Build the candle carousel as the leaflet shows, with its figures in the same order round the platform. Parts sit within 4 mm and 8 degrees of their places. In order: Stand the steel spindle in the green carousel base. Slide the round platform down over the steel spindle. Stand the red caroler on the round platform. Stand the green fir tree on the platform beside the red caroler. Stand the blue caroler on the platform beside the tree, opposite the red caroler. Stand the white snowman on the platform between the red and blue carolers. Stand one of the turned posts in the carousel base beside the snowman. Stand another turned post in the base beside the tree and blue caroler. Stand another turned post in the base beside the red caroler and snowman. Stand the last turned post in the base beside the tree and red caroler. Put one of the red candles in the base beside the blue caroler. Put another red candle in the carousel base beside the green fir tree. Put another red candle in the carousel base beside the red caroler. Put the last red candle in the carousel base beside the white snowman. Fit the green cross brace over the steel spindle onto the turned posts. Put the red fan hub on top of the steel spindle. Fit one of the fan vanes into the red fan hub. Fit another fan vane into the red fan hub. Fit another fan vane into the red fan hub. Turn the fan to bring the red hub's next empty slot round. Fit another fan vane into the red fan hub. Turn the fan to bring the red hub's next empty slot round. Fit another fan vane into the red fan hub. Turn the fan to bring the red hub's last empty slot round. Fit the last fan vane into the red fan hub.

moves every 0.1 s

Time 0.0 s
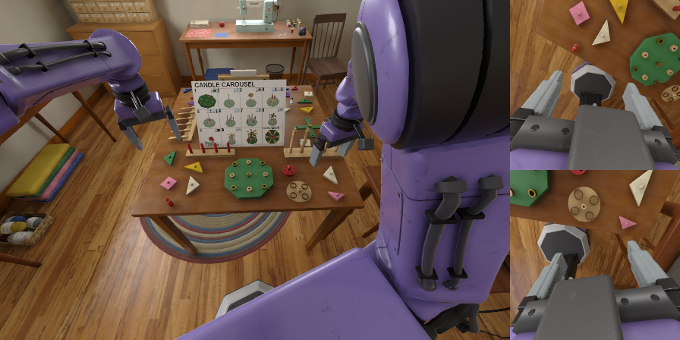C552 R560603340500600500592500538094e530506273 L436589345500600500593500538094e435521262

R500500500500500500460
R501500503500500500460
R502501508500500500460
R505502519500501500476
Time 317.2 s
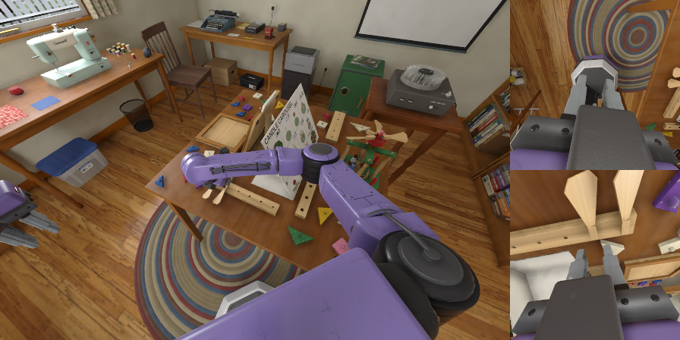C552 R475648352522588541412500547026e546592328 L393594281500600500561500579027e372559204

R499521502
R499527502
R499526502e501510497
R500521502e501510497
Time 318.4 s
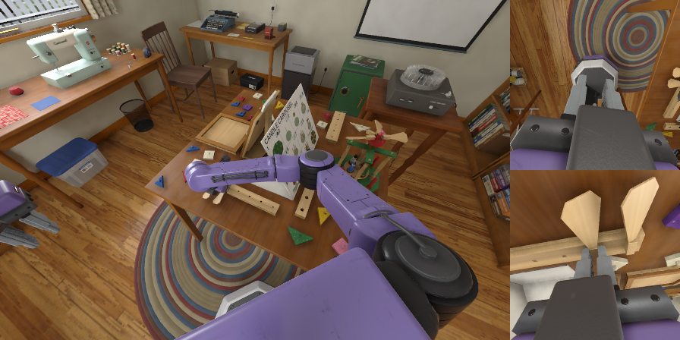C552 R475657352522588541412501547011e544597326 L393594281500600500561500579027e372559204

R499502501500500500500
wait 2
R500496502
R500488502
R500474502
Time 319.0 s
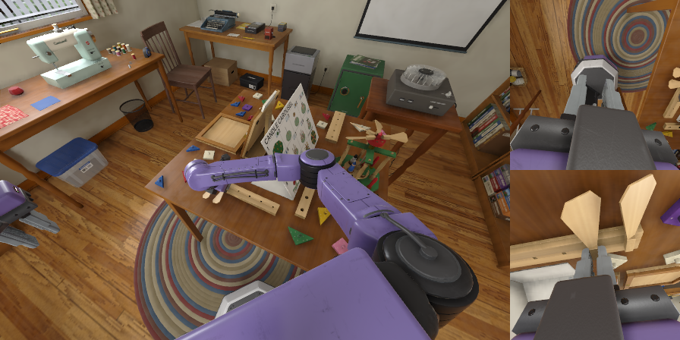C552 R475656352522588541412500547011e545596327 L393594281500600500561500579027e372559204

R501462500e507479508
R505449499499500500500e512472510
R512441496e518467511
R524440491498500500500e529463511
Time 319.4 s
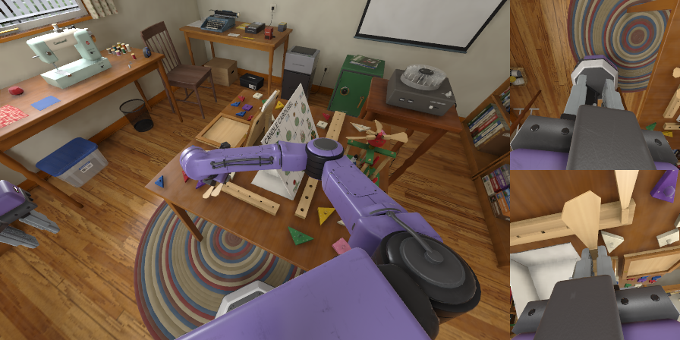C552 R477639351521589541412500547011e547589329 L393594281500600500561500579027e372559204

R537446486498500500500
R550457482498500500500
R559468480497500500500
R566477480e565475496
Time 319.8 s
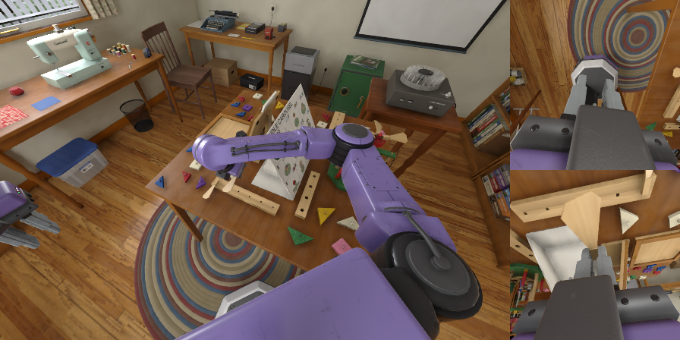C552 R492626346520590540411499546011e561579332 L393595281500600500561500579027e372560204

R569482482497500499500e570479490
R571484486e572486483
R572484490497500499500
R573484495
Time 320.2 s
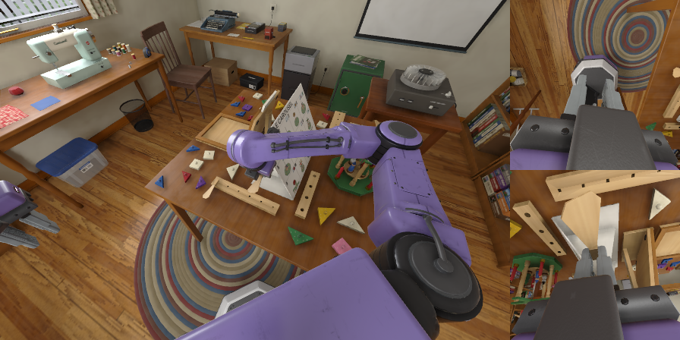C552 R511620341520590538411500545011e583575327 L393594281500600500561500579027e372559204

R573484498
R573484501498501499500
R572484503
R572483506498500500500
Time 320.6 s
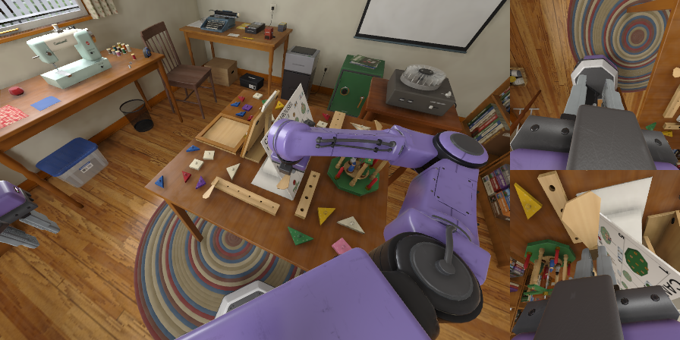C552 R536614341520591537411501546011e605572314 L393594281500600500561500579027e372559204

R572484507
R572484510498500500500
R572484511
R572483514
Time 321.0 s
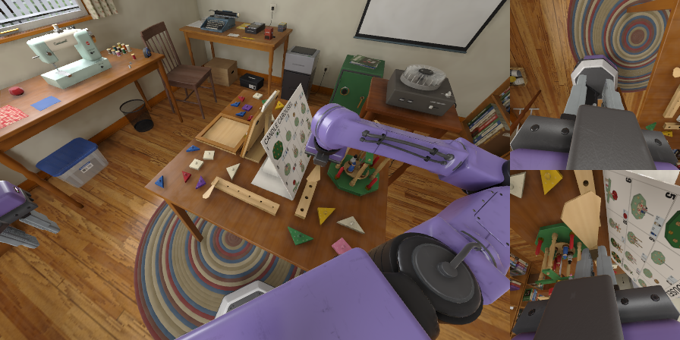C552 R559608343519592535411501545011e621570294 L393594281500600500561500579027e372559204

R571483516499500500500e526499432
R570483519498500500500e519501441
R569483522e514501450
R568484526
